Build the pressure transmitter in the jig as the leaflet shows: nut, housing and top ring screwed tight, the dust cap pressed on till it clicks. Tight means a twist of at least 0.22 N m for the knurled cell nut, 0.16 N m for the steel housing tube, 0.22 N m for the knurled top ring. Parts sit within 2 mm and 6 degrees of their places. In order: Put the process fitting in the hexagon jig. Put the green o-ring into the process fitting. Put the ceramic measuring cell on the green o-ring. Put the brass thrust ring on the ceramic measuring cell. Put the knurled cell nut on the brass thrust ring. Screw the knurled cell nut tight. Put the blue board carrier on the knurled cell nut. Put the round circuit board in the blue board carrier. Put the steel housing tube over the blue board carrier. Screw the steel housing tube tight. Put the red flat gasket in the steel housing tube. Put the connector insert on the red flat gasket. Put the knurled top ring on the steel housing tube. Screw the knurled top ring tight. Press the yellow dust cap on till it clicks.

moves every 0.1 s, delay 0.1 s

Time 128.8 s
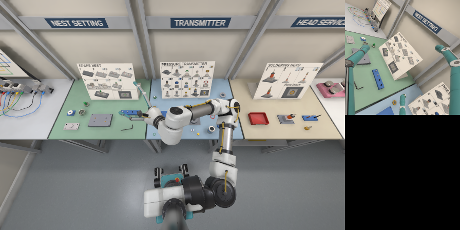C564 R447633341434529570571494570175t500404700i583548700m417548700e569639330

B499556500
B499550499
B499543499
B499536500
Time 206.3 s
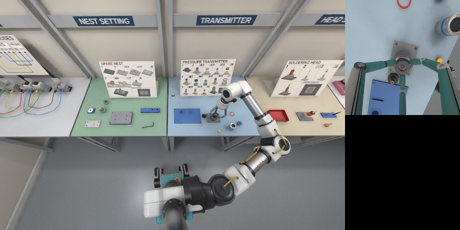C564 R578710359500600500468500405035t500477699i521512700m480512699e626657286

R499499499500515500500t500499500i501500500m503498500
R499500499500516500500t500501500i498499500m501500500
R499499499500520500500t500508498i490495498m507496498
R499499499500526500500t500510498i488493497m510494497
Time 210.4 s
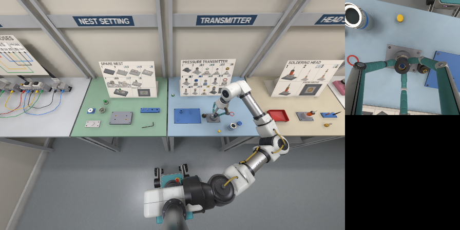C564 R577710359501600500406500533031t500476699i522507699m485512698e625658287

hold
R499499499500498500500
hold
R499498499500501500500
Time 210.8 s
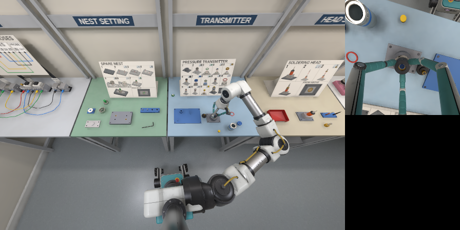C564 R578710359500600500404500526031t500476699i521509699m483510698e626658287

R499498498500505500500
R499498498500509500500
R499498498500512500500i481497495m512482494
R499498498500513500500
R499499498500510500500
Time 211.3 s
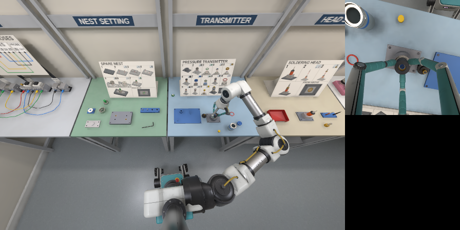C564 R578710359500600500406500533031t500476699i520509699m482510698e626658287

hold
hold
hold
Ri482499495m512481493
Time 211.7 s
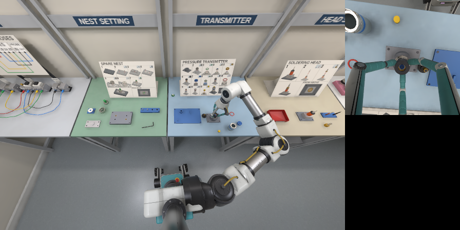C564 R578710359500600500408500540031t500477699i520509699m482511699e626658287

hold
hold
R499498499500505500500
R499498499500509500500
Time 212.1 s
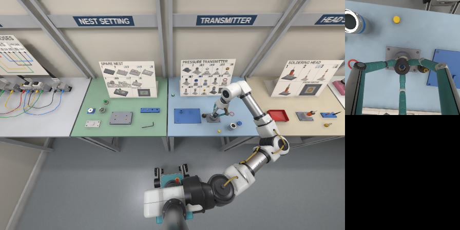C564 R578710359500600500409500541031t500477699i519510699m481511699e626658287

R499498499500512500500
R499498499500513500500
R499498499501510500500
Rt500517495m516482492
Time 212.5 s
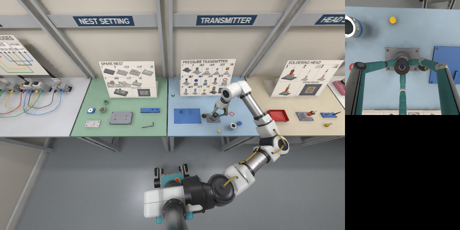C564 R578710359500600500414500551031t500478699i520510699m480507699e626659287

Rt500515496i481497495m518487493
hold
R498499499500501500500
Rm519487493
R497499499500503500500
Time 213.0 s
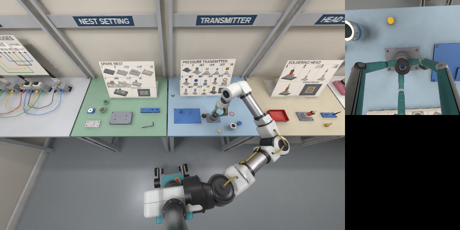C564 R578710359500600500416500554031t500478698i521510699m480508699e626659287

R497498499500507500500
R497498499500511500500i479497494m518488493
R497498499500513500500
R497498499500511500500
